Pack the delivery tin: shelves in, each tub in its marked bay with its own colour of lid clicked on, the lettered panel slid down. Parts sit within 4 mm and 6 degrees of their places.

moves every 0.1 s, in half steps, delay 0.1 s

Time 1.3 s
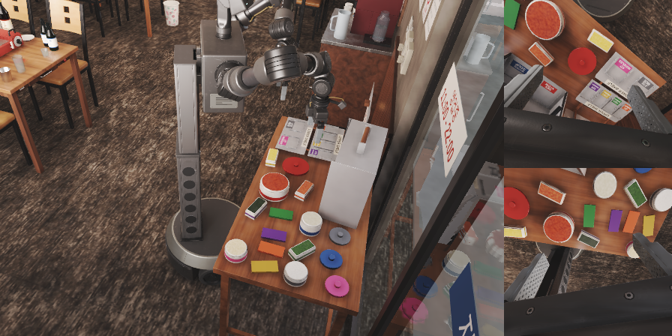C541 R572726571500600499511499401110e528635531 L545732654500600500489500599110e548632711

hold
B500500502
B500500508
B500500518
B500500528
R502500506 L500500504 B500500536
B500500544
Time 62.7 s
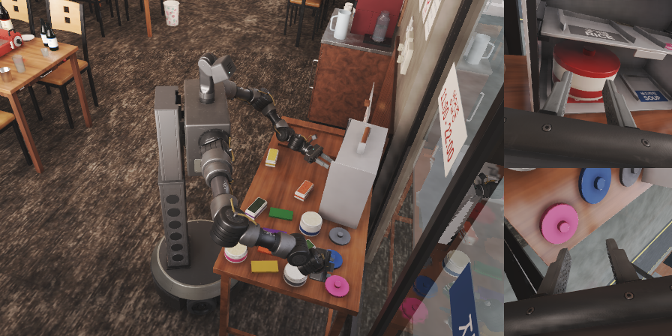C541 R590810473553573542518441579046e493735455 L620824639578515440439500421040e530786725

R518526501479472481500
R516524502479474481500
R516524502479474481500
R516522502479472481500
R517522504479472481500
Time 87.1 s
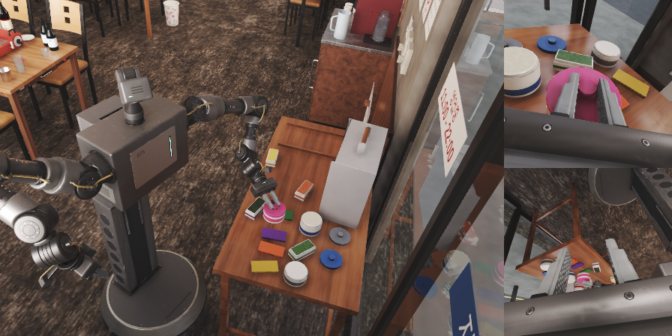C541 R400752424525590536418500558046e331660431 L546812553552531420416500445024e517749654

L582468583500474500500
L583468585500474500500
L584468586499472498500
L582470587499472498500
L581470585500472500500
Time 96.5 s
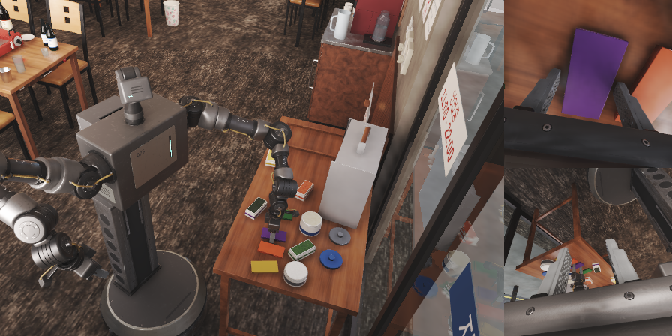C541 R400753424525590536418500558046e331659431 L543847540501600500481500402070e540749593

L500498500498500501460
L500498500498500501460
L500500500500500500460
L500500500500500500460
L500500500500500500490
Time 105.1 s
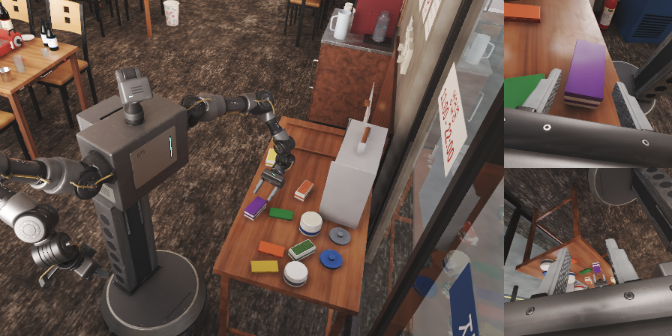C541 R400752424525590536418500558046e330660431 L530832584449547427418501558067e522744649

hold
L495528493501498502500
L493556488
L493558488
L496538491
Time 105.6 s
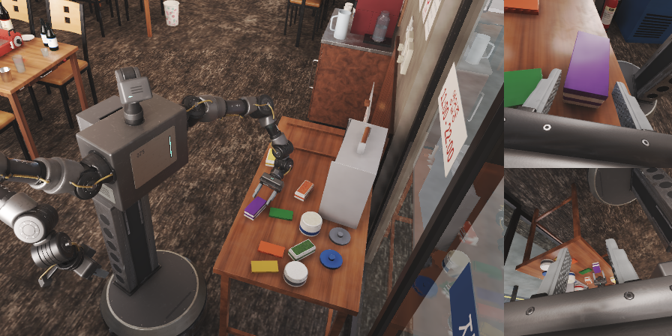C541 R400752424525590536418500558046e331660431 L529839583449546427418500557067e523748647

L496520495
hold
hold
L500500500502500499460
L502500499502500499460
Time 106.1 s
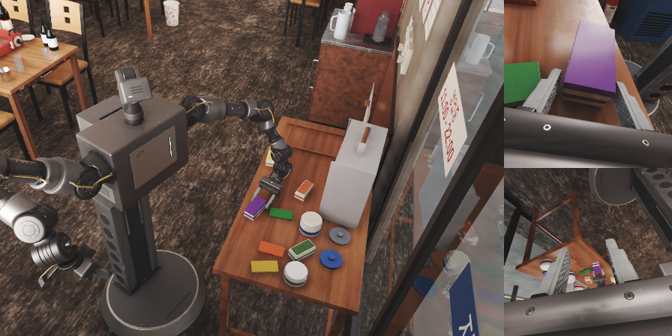C541 R400752424525590536418500558046e331660431 L528843582450547427418500557067e523751645

L500500500500500500460
L500500500500500500460
L500500500500500500490
L500500500500500500490
L500500500500500500490
hold
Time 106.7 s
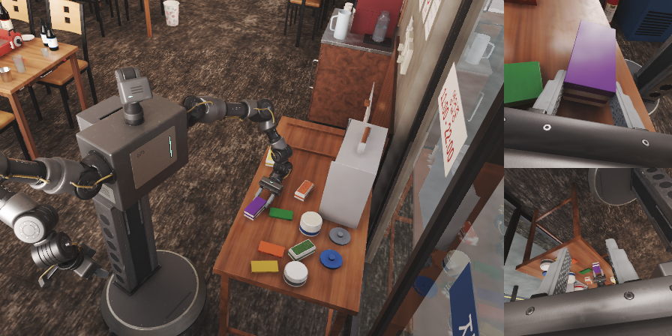C541 R400752424525590536418500558046e331660431 L528843582450547428418499557054e523751645

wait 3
L503474501500496500500
L506448500500490500500
L515432500500478500500
L522430502498468501500
L528430504498462501500
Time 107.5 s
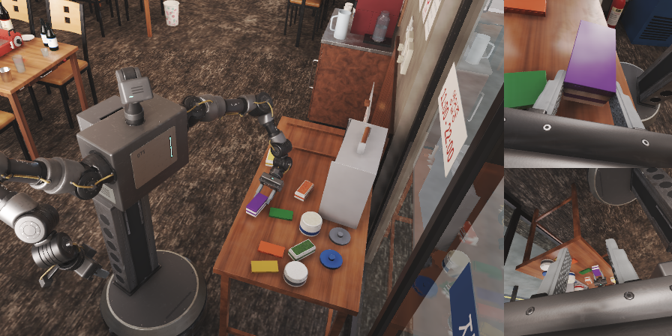C541 R400753424525590536418500558046e331660431 L530834582456548424413499550054e520745652

L529428503498458501500
L529428503498458501500
L530428505497460499500
L530430505497460499500
L530430505498460501500
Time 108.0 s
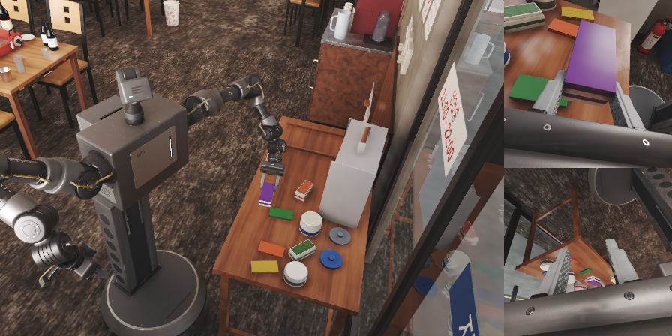C541 R400752424525590536418500558046e331660431 L538816583485547413401500516054e509731666

L530430505498460501500
L528430506500460500500e458456530
L528430506500460500500e455462527
L529430507497460499500
L528430510499460498500
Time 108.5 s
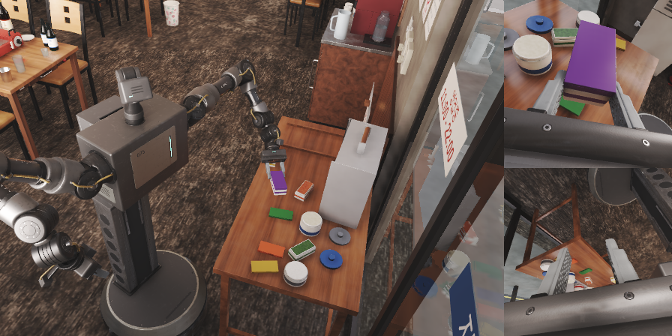C541 R400752424525590536418500558046e331659431 L545799584517548414402499480054e499719674

L528432510500460500500
L530436509500460500500
L532444510497462499500
L538454512499462498500
L542464513500460500500
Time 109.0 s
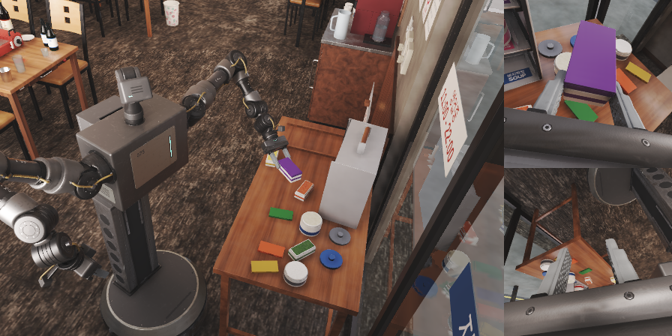C541 R400753424525590536418500558046e331659431 L553782586547547426416500446054e489711678

L547478515500460500500
L551490518499460498500
L556502520499460498500
L558510519499460498500
L561516522500460500500
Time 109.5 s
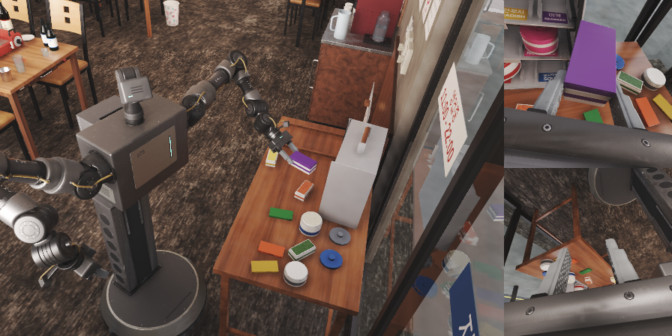C541 R400752424525590536418500558046e331659431 L566777590570547447440500420054e492713677

L556516520500462500500
L535510511499476498500
L512504504
hold
hold
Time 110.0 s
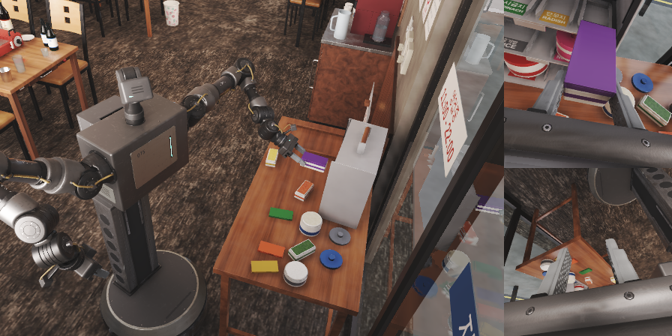C541 R400752424525590536418500558046e331659431 L577781594582547466462499407054e499719673

L522502491500500500500
L549504477500498500500
L566504470
L568504471
L567500474
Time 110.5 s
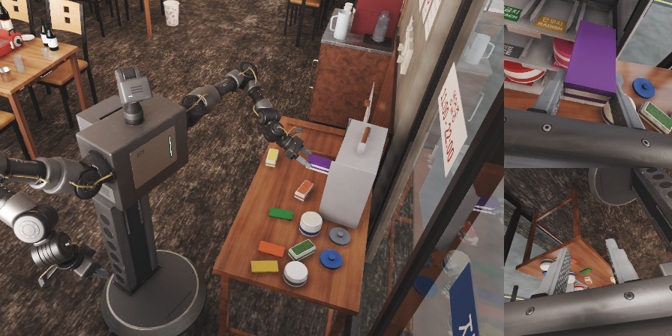C541 R400752424525590536418500558046e330659431 L585782590582547467463500407054e505723670

L565498475
L561498475
L555500477
L544502482
L530504488
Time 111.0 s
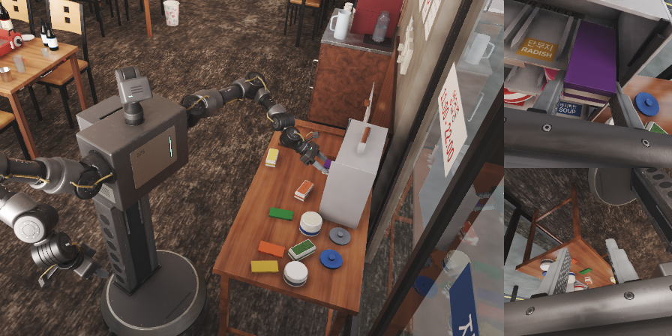C541 R400752424525590536418500558046e330659431 L602782584582547467463499407054e514730661

L513502495
L502500499500500500510
L500500500502500499507
hold
L500500500500500500500
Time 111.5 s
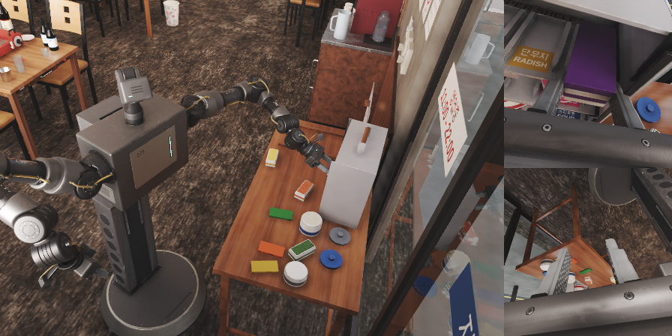C541 R400752424525590536418500558046e331659431 L606783582582547467463500407055e517732659

L497500499
L485500506
L472498512
L463498515
L465498515
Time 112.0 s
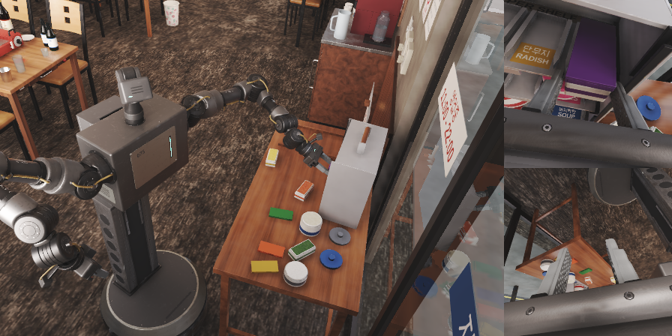C541 R400753424525590536418500558046e331659431 L603783583582547467463500407061e515731660

L477498507
hold
hold
L502502499500500500473
hold
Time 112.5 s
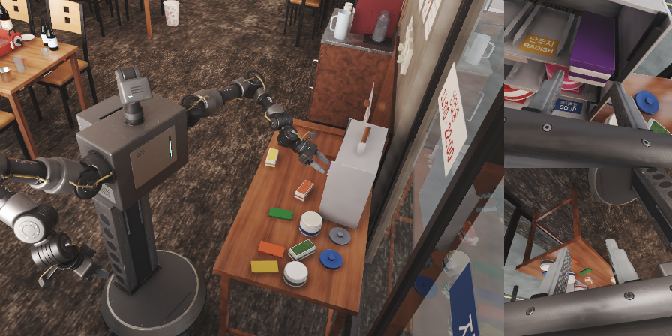C541 R400753424525590536418500558046e331659431 L598782585582547467463500407061e513729663

hold
hold
hold
hold
L502498499
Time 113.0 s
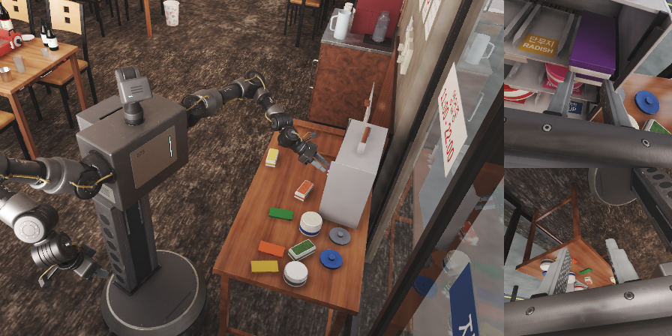C541 R400752424525590536418500558046e331659431 L598782585582547467463500407034e513729663

L515498494
L530500488
L537502485
L536500487
L528498490
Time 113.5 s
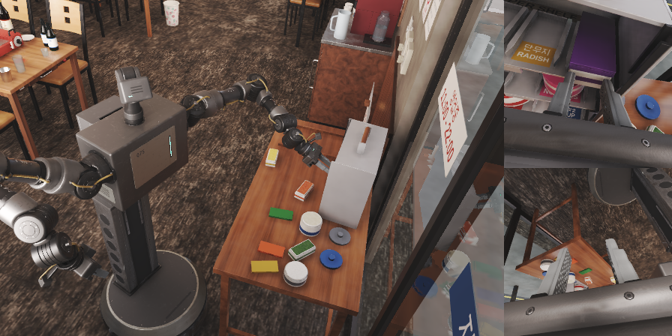C541 R400752424525590536418500558046e331659431 L603782583582547467463500407034e515731660

L518498492
L509500496
L504500498
hold
hold
L467496514
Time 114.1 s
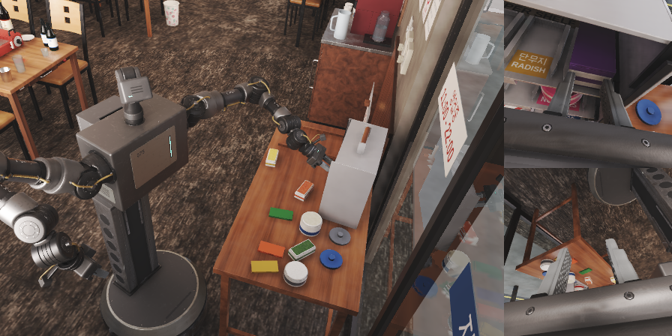C541 R400752424525590536418500558046e331659431 L608782581582547467463500407034e518732658

L436488524500500500536
L439462525
L464434513
L486412504
L497406499
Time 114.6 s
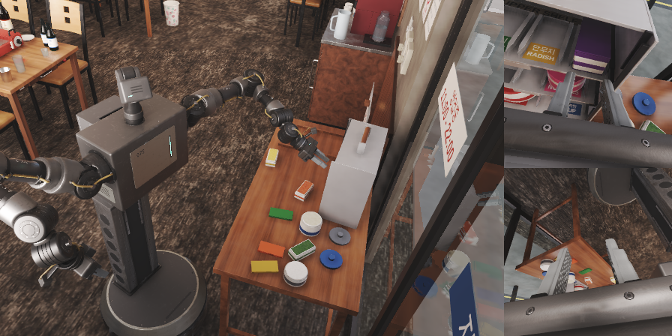C541 R400752424525590536418500558046e331659431 L597775585582547467463500407034e511727664

L502404499
L501400502
L501400502
L500402500
L502402499
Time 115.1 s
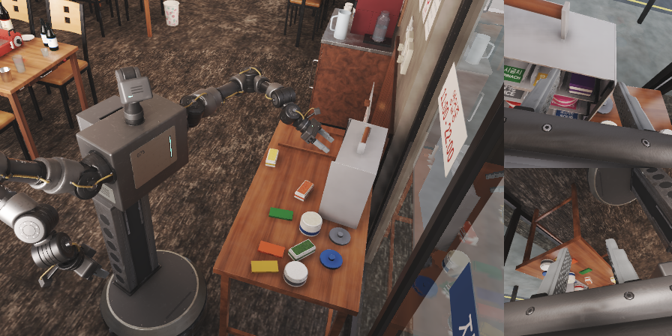C541 R400752424525590536418500558046e331659431 L597750585582547467463500407070e511723664

L502408499e526486474
L500442500e520486481
hold
hold
hold
